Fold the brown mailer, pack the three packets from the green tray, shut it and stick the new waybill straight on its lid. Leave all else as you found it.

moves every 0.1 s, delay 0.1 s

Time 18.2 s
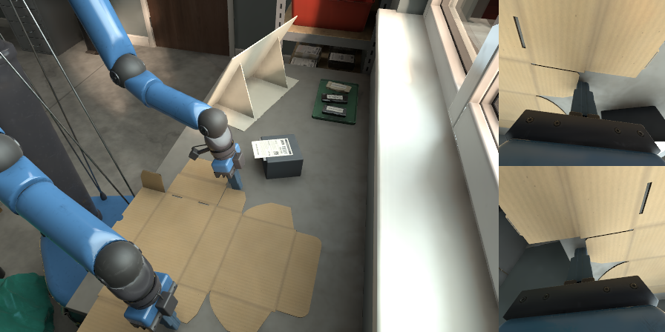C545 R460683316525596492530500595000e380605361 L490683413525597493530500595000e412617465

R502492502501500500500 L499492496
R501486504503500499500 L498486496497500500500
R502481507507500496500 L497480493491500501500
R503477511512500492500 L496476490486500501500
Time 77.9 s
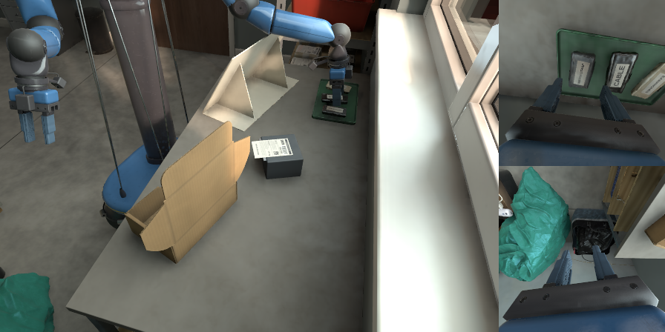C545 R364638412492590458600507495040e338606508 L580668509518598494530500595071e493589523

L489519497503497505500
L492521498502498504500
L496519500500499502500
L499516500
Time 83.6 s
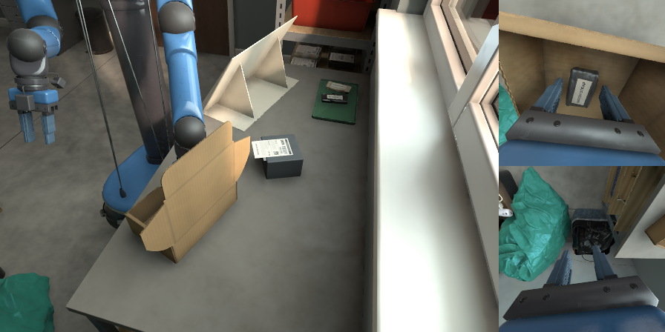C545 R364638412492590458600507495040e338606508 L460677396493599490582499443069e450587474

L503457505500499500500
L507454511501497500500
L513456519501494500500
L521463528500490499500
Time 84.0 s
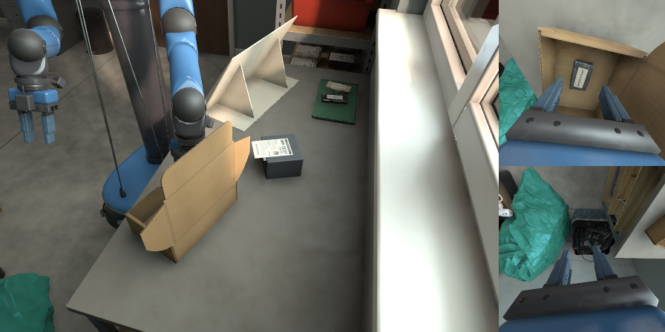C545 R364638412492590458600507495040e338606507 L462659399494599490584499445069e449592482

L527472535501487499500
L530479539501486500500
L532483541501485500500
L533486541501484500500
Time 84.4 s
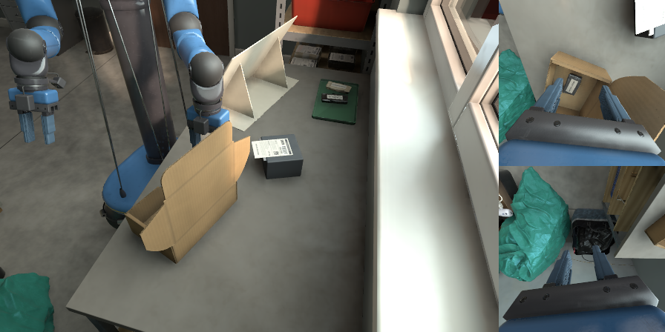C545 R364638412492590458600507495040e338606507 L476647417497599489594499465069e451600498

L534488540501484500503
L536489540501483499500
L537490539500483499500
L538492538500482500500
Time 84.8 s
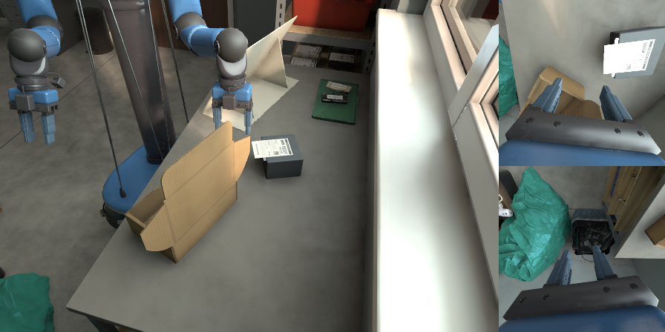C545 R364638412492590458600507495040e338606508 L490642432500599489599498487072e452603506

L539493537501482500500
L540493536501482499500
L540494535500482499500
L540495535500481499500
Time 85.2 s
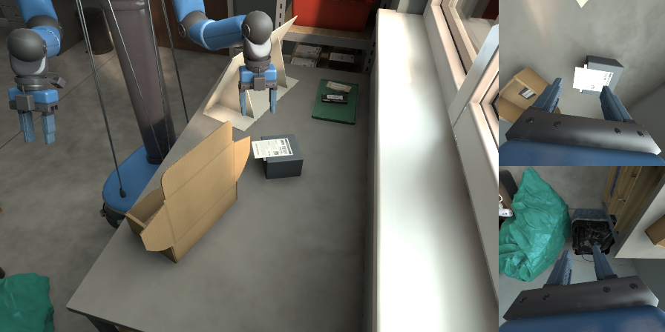C545 R364638412492590458600507495040e338606508 L509639451504599489598498518072e456604513

L539497536500481500500
L539498535500482500500
L539499535500482499500
L539500535500482499500
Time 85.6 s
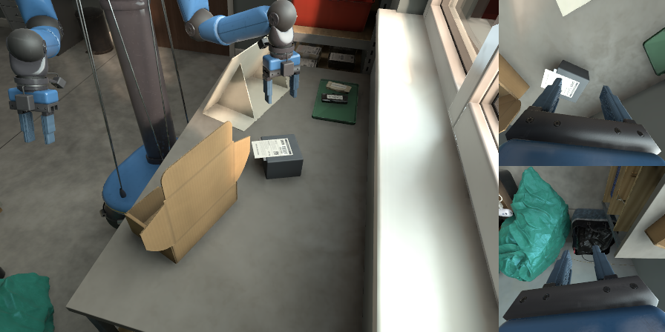C545 R364638412492590458600507495040e338606508 L527638467507599490589499545072e461604516

L539501535500482499500
L539502536500482499500
L538503537500482499500
L538504537499482499500
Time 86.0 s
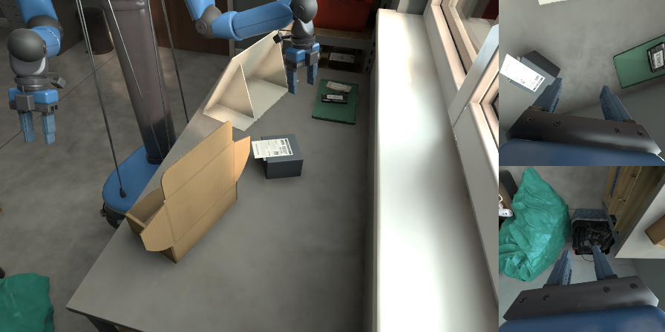C545 R364638412492590458600507495040e338606508 L542639481509599492575498566072e466603518

L537505537499482499500
L537507538499482499500
L537508538500483499500
L536510538500484499500
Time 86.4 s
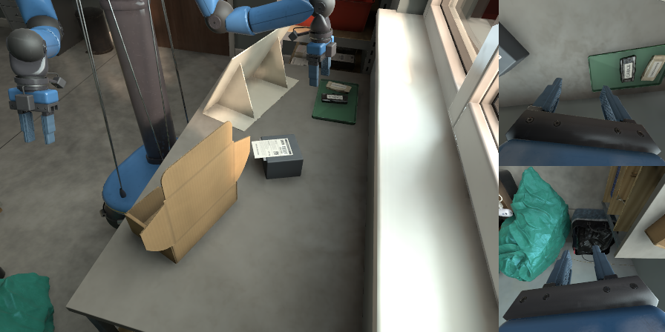C545 R364638412492590458600507495040e338606508 L559641498512599493554499584072e474600521

L534514538499484498500
L531518538499485498500
L527523538500486499500
L523530536500486499500
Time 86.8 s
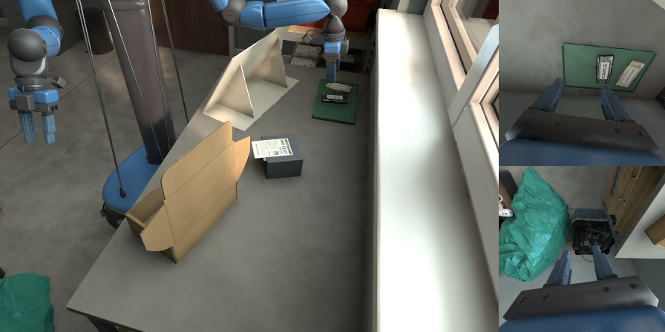C545 R364638412492590458600507495040e338606508 L574649515515599495533500595072e484596526

L518537531500488498500
L512542524500491498500
L506537515500494499500
L502519506
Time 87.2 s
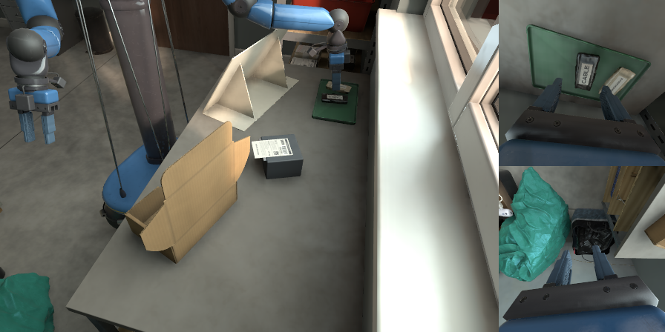C545 R364638412492590458600507495040e338606508 L581667528517599497515500599072e493590531

hold
hold
hold
hold
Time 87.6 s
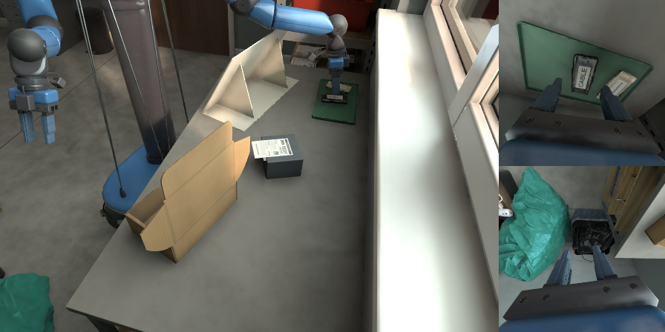C545 R364638412492590458600507495040e338606508 L581668529518598498515500599072e493590531

L502512500500499499500
L504523500499498499500
L503523500
L502518500
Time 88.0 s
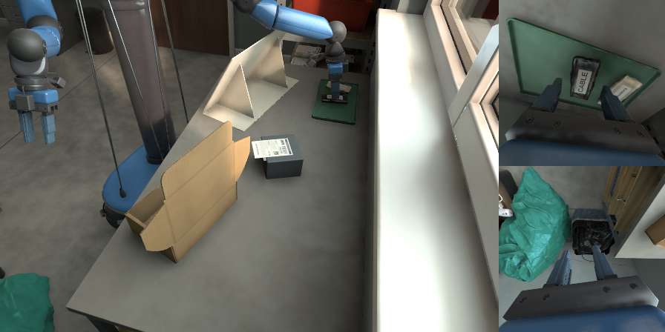C545 R364638412492590458600507495040e338606508 L582676529518598497513500599072e498586531

L500514500500500499500
L500511500
L499506500
L500501500
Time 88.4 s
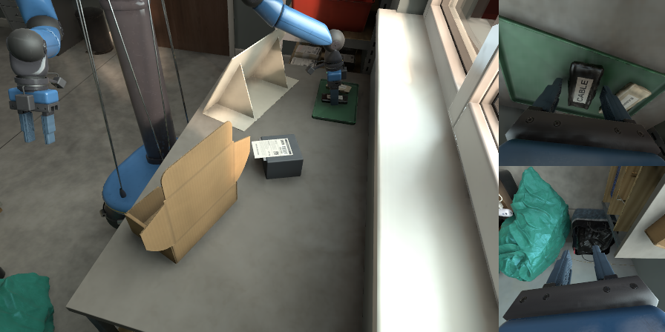C545 R364638412492590458600507495040e338606508 L582681529519598497513500599072e501583531

hold
L500500500500500500479
hold
hold
hold
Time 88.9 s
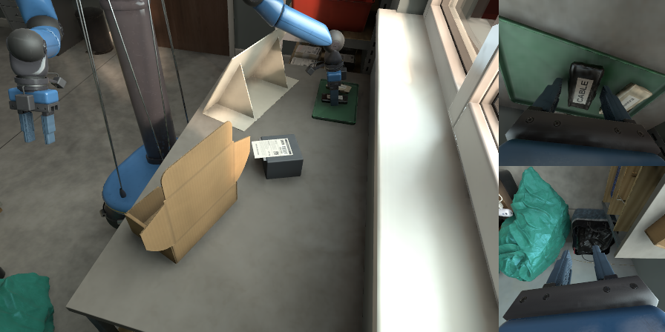C545 R364638412492590458600507495040e338606508 L582681528519598497513500599072e502582531

hold
hold
hold
hold
L504481497500501500500
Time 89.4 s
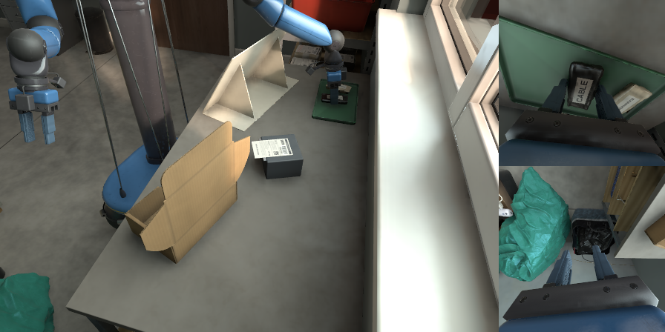C545 R364638412492590458600507495040e338606508 L582681528519598497513500599054e502582531

L507463493500502500500
L514460485500505500500
L522467474500509501500
L518472465500512501500
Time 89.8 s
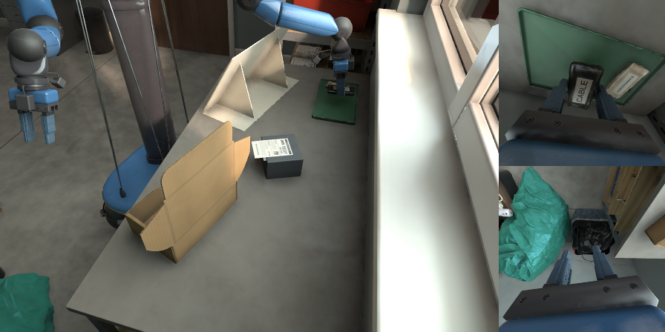C545 R364638412492590458600507495040e338606507 L587667523519598496519500598054e499586529

L504475459500513501500
L489477458500513500500
L476478460500513500500
L467480463500514500500
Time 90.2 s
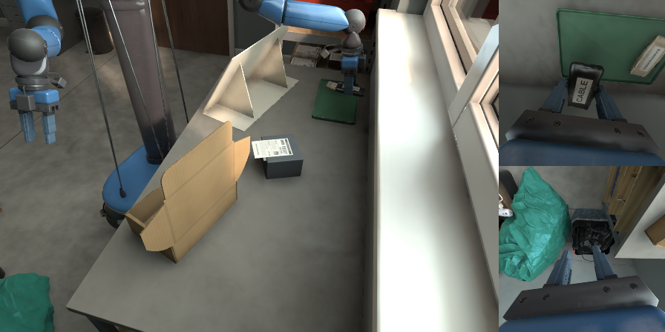C545 R364638412492590458600507495040e338606507 L585655503517598493541500591054e497586521

L464481466500515500500
L463483468500515501500
L463484469500516501500
L462485469500516501500
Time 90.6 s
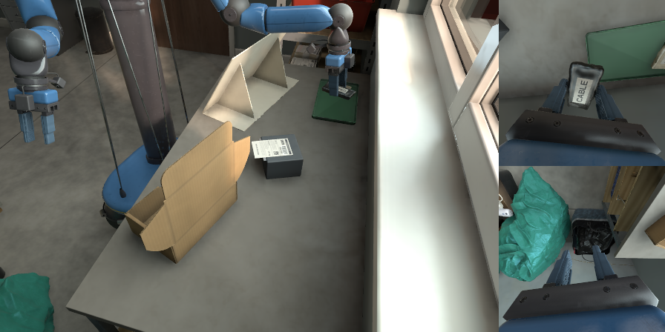C545 R364638412492590458600507495040e338606507 L569647488514598489561500579054e484595518

L460486469500516501500
L458486470500517501500
L458487470500517500500
L458488470500517500500
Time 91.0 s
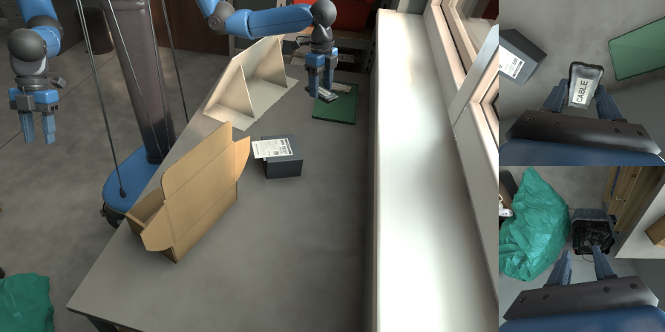C545 R364638412492590458600507495040e338606507 L553641476511598487577500563054e476598516

L459488471500517501500
L459489471500517501500
L458491471500517500500
L457493471500517500500
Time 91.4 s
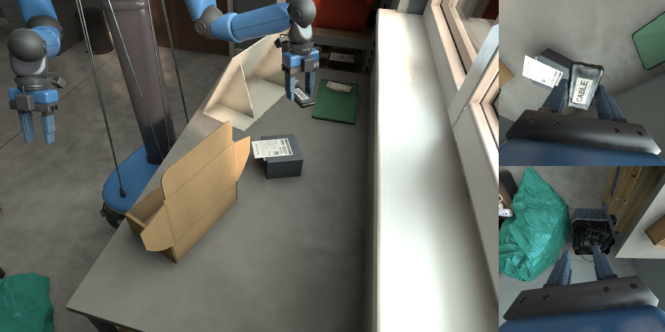C545 R364638412492590458600507495040e338606508 L534636463507599485591499541054e467602514

L457494471500517501500
L457496470499517501500
L457499470499517501500
L458502470500517500500
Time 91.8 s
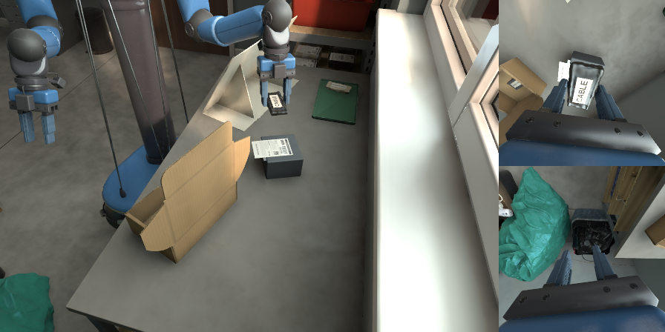C545 R364638412492590458600507495040e338606508 L513635448502599483599500513054e458603512

L459505469500517500500
L460509468499516501500
L461511468499515501500
L462512467499515500500
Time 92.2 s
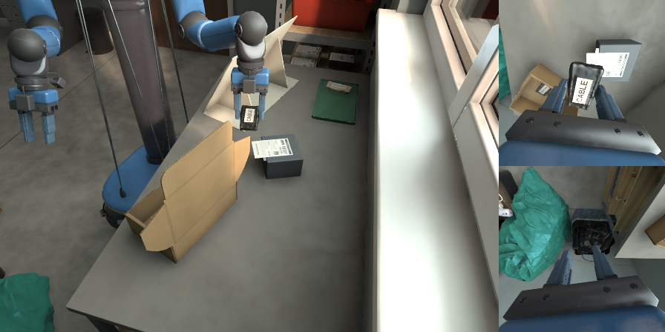C545 R364638412492590458600507495040e338606508 L497638436498599483600500490054e455603509

L464513466499515500500
L465513465499515500500
L466513464499514501500
L467513463499514501500
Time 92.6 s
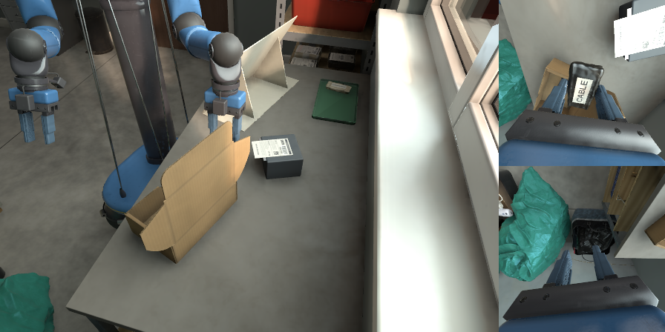C545 R364638412492590458600507495040e338606508 L480644420495598483595500468054e452602503

L468514463499513500500
L469517463499512500500
L471521464499512501500
L477529470499509501500
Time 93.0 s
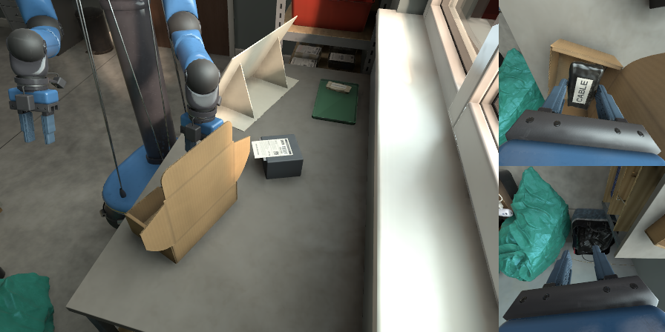C545 R364638412492590458600507495040e338606508 L466651404491598484586500449054e451598492

L483538477499505500500
L490541486
L496538494
L500530499499500500500
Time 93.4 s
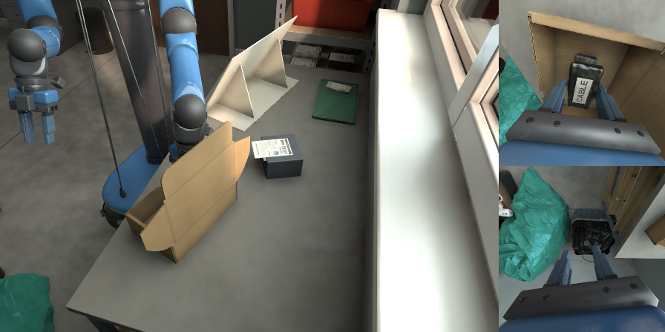C545 R364638412492590458600507495040e338606508 L459668395489598485582500443054e450592481

L501521500500500500515
L502511500
L501503501
hold
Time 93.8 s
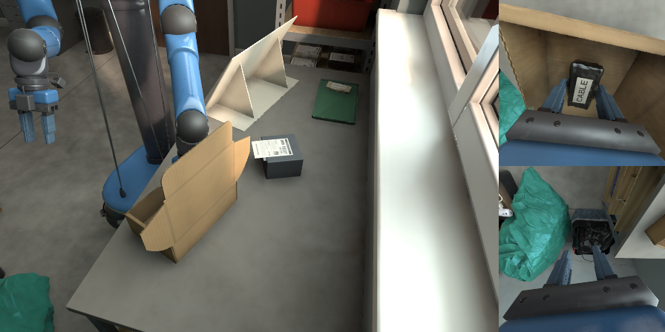C545 R364638412492590458600507495040e338606508 L459676394489598484582500443069e450588476

L500500501
hold
hold
L500481500
L500462500
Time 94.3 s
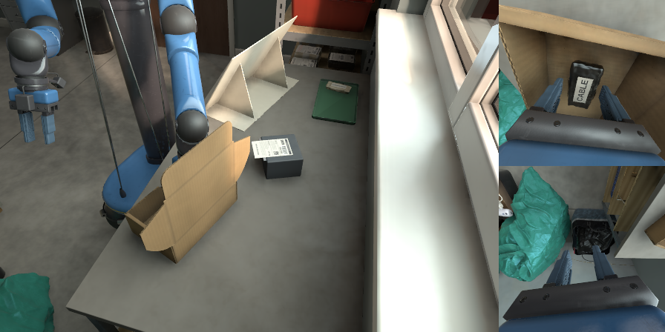C545 R364638412492590458600507495040e338606508 L459675395489598485582500443069e450590478

L500456500
L500459501
L500475501
L500492500
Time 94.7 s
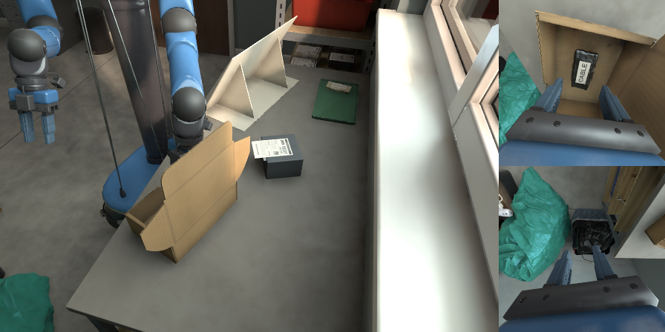C545 R364638412492590458600507495040e338606508 L459657395489598484582500443069e449592482

hold
hold
hold
B492503500
